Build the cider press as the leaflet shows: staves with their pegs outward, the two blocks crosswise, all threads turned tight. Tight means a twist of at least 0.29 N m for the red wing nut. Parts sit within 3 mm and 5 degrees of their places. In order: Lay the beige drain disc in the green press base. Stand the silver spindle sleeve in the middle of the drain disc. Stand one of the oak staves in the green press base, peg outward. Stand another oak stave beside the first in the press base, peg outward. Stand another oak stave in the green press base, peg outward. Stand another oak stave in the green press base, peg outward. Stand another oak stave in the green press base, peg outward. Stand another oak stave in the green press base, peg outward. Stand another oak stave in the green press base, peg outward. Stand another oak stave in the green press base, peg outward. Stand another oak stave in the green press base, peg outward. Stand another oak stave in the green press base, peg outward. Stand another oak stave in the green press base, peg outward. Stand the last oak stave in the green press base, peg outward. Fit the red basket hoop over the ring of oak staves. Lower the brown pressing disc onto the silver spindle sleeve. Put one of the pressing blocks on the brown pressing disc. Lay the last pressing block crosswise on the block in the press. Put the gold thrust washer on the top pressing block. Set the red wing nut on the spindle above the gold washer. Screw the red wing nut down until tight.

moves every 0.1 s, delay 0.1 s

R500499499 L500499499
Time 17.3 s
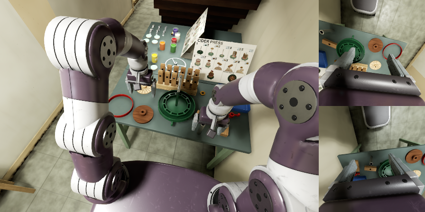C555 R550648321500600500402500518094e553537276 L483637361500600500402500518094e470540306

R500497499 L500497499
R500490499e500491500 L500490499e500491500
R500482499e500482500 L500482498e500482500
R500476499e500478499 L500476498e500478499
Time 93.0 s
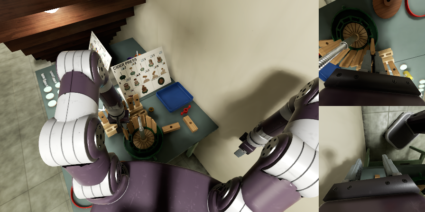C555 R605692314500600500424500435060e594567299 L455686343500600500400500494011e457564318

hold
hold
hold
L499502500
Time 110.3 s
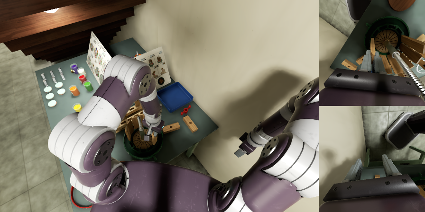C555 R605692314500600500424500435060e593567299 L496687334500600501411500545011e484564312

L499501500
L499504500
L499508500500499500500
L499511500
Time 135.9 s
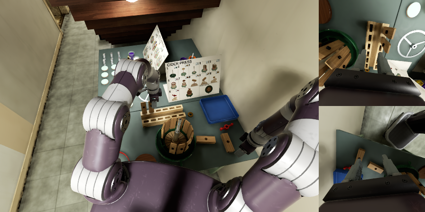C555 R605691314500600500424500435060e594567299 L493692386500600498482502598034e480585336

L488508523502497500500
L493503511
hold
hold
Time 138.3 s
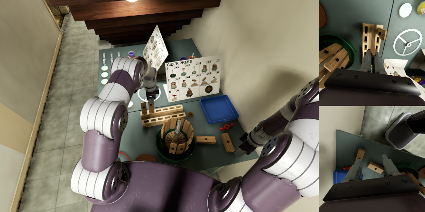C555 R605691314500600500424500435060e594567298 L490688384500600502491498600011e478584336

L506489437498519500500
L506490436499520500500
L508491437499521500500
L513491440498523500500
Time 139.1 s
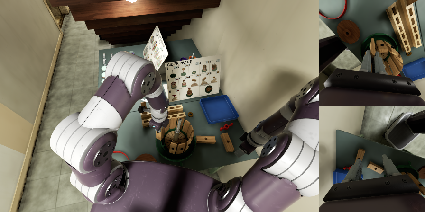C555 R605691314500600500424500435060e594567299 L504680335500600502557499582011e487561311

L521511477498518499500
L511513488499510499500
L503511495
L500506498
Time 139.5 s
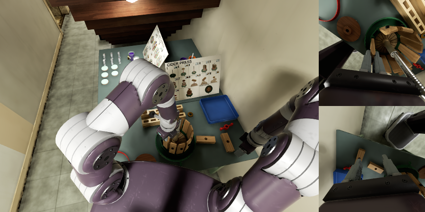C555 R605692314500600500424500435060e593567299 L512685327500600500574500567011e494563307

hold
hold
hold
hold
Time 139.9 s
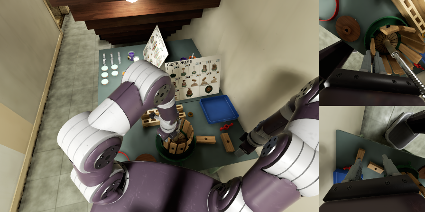C555 R605691314500600500424500435060e594567299 L513686327501600500574500567011e495564307

L499502499
L499504499500500501500
L499508499
L499512499
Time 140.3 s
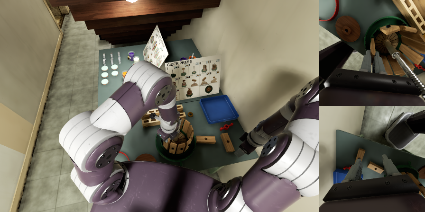C555 R605691314500600500424500435060e594567299 L513688326500600500574500567011e496565308

L499514500
L499515499
L499513499
L499509499
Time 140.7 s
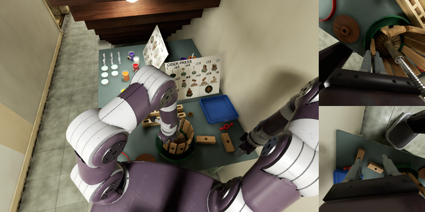C555 R605691314500600500424500435060e594567299 L513694326499600500574501567011e498570310

L498504499
hold
hold
hold
hold
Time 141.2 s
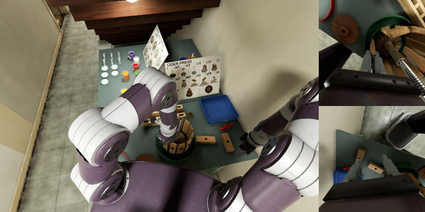C555 R605691314500600500424500435060e594567299 L513696326499600500574501567011e499573311

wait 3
L498499500500500500517
hold
L499499499
hold
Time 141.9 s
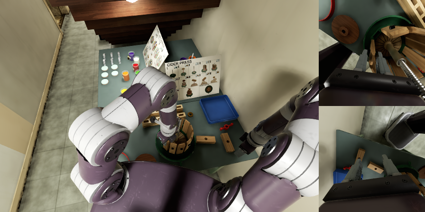C555 R605691314500600500424500435060e594567299 L512696327499600500574501567028e499573311

L499496499
L499491499
L499480499
L498468499
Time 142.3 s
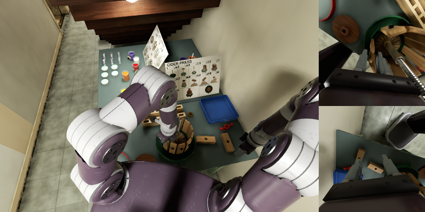C555 R605692314500600500424500435060e593567299 L512693326499600500574501567028e498571310

L497461502500499500500
L496460506500496500500
L491469514499491500500
L485485526499485501500
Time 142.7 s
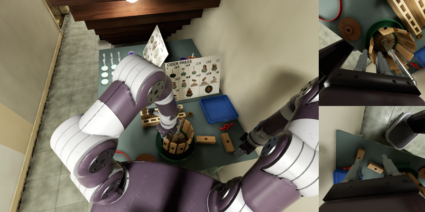C555 R605691314500600500424500435060e594567299 L511677329500600500571500571028e492559305

L479500538500479501506
L475511547500476500500
L472517550500475500500
L471519550501475501500
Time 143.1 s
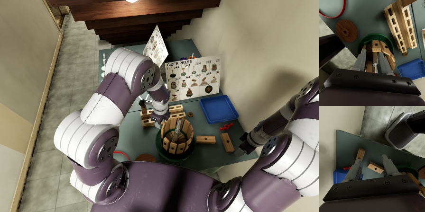C555 R605691314500600500424500435060e594567299 L502678346500600499545501589034e486560313

L471519550501476501500
L471519551502477500500
L471518551502478500500
L471518551501479501500
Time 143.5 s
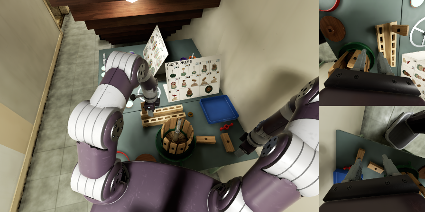C555 R605691314500600500424500435060e594567299 L490687369500600499511501599034e479572328

L472518549501481501500
L475517545502484500500
L480513535502487500500
L486508522502491500500
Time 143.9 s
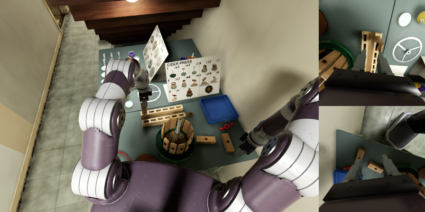C555 R605691314500600500424500435060e594567298 L479694389500600499485501599034e472587339

L492504512
L497501504501498501500
hold
hold
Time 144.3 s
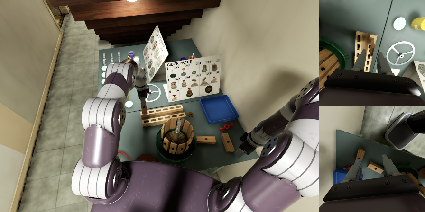C555 R605691314500600500424500435060e594567299 L477696394500600500478500598034e470593342

hold
L499504499
L499510499
L500517500
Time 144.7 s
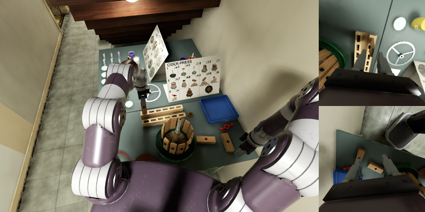C555 R605691314500600500424500435060e594567299 L476697394500600500478500598034e470593342

L500520500501501499500
L499517499
L499511499501500500466
L499505499
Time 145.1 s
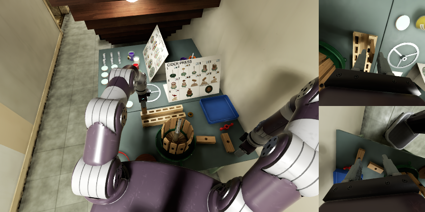C555 R605691314500600500424500435060e594567299 L476705394500600500479500598034e470600343

L500500499
hold
hold
L499494499
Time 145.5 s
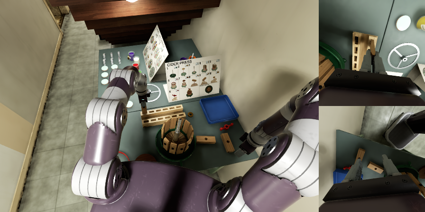C555 R605691314500600500424500435060e594567299 L477706394500600501479499598011e470601343

L499487499
L500477499
L500469497500502500500
L503466488500508500500
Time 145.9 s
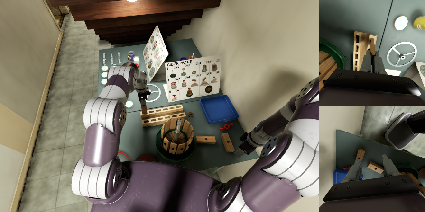C555 R605691314500600500424500435060e594567299 L477699394500600501479499598011e470596342

L507469477500515500500
L513477462499525500500
L517485449499534500500
L519489442499539500500
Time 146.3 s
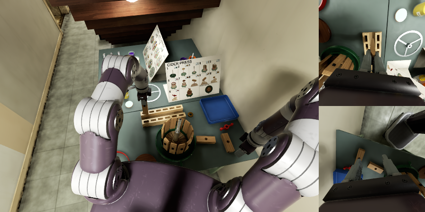C555 R605691314500600500424500435060e594567299 L481688382500600502509498600011e472581336

L519490439499542500500
L519491438498545500500
L520492439498546501500
L521494443499545500500
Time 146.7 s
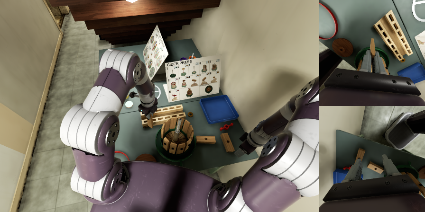C555 R605691314500600500424500435060e594567299 L490684356500600501567499574011e478568323

L521496448499542500500
L522501461499533500500
L523506476499522499500
L518509489499512499500
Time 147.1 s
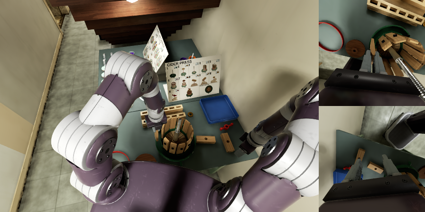C555 R605691314500600500424500435060e594567300 L500683337499600501596500527011e485562313

L512507497
L506503500
hold
L499499499
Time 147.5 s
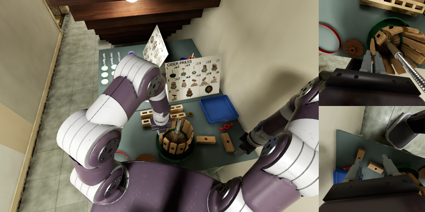C555 R605692314500600500424500435060e593567299 L505686335500600500598500521011e489565312

hold
hold
L501500500
L504500501499500500500
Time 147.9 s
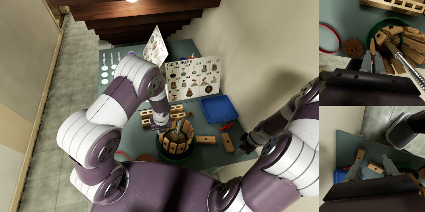C555 R605691314500600500424500435060e594567299 L505686336500600501598500521011e490565313

L505502501
L505505500
L503510499
L501513499
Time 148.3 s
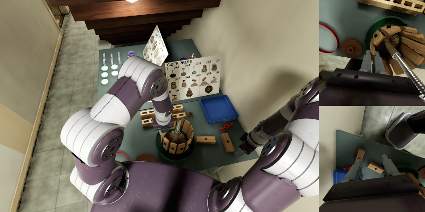C555 R605691314500600500424500435060e594567299 L507688336500600500598500521011e491566314

L499515499
L499514500
L499511499
L499507499
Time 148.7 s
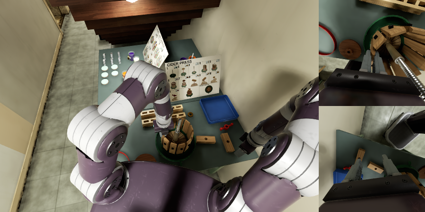C555 R605691314500600500424500435060e594567299 L508695336500600499598500521011e493572316

L499503499
hold
L499499499500500500500
hold
hold
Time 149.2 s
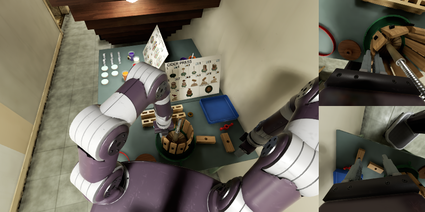C555 R605691314500600500424500435060e594567299 L508696336500600500598500521011e494574317

L498500499500500500517
hold
L499499499
hold
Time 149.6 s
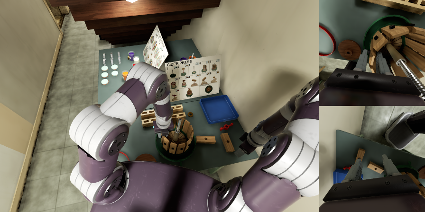C555 R605691314500600500424500435060e594567299 L507696336500600499598500521028e494574317

hold
L499494499
L499488499
L499477499
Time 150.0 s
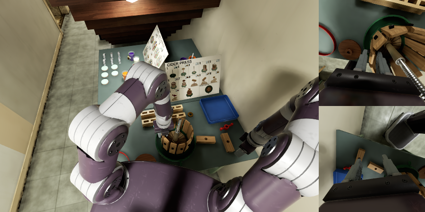C555 R605691314500600500424500435060e594567299 L508695336500600499598500521028e494573317

L499468500500499500500
L497463501500497500500
L494464502500493501500
L487477506500483501500
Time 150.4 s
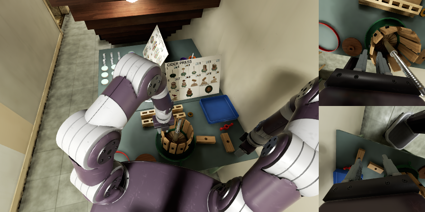C555 R605691314500600500424500435060e594567299 L507681337500600500597500524028e490563312

L479494510500471500503
L471513516500458500500
L464527519500449500500
L461533520500445500500
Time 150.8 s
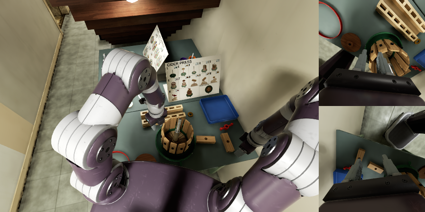C555 R605691314500600500424500435060e594567299 L497681342500600500573500568031e484561313

L461535520500444501500
L461535520501444501500
L460535520501444501500
L460535520501444501500
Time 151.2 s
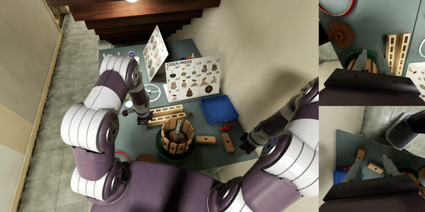C555 R605691314500600500424500435060e594567299 L480697351501600499497501600031e476573326

L460535520501445501500
L461535520501446501500
L461535521501446501500
L461535521501447501500
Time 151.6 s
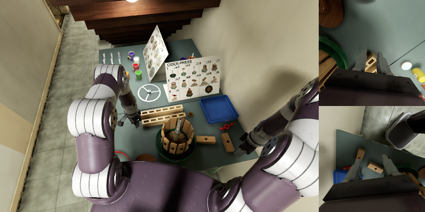C555 R605691314500600500424500435060e594567299 L463713361501600499424501565031e464588335

L462534520501449501500
L465531518501454501500
L470526515501461501500
L479519510501472501500
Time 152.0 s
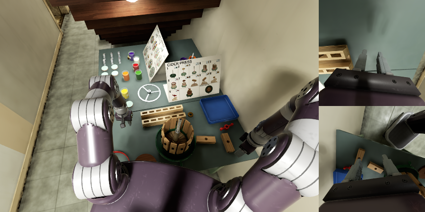C555 R605691314500600500424500435060e594567299 L448727369501600499400501497031e452605340

L487511506501483501500
L494504503501492501500
hold
hold
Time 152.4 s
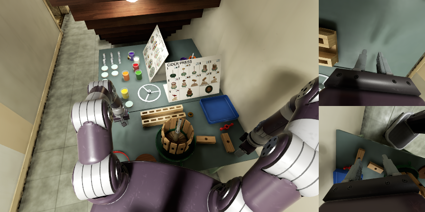C555 R605691314500600500424500435060e594567299 L443731372500600500403500475031e448612340

hold
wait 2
B499498506
B498493516
B496488527
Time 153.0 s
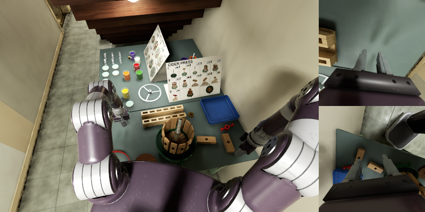C555 R605691314500600500424500435060e594567298 L443732372500600500403500475031e449612341

B495484537
B494479547
B493475556
B492472564
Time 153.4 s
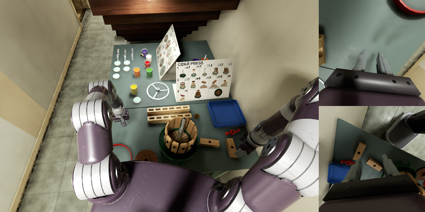C555 R605691314500600500424500435060e594567297 L443731372500600500403500475031e450612342

B491470569
B491468573
B491466576
B491466578
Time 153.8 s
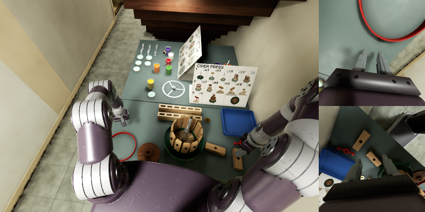C555 R605691314500600500424500435060e594567297 L443731372500600500403500475031e450612343

B491466577
B491467575
B491469571
B492472565
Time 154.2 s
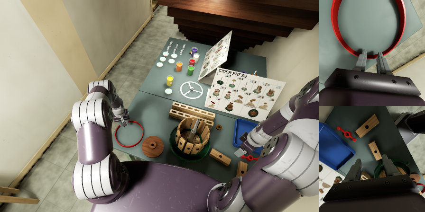C555 R605691314500600500424500435060e594567298 L443731372500600500403500475031e449612343

B493475558
B494478550
B495482541
B496487530
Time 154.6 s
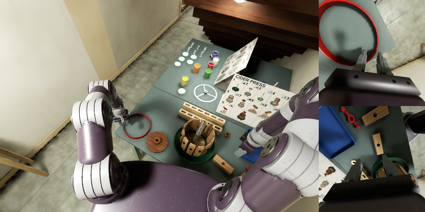C555 R605691314500600500424500435060e594567298 L443731372500600500403500475031e449612342

B497492519
B498496509
hold
hold
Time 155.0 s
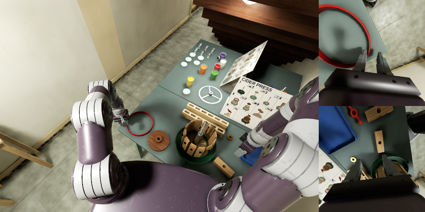C555 R605691314500600500424500435060e594567299 L443731372500600500403500475031e448612341

hold
hold
hold
R500498503500494500500 L503501499
R499495509500487500491 L505504499
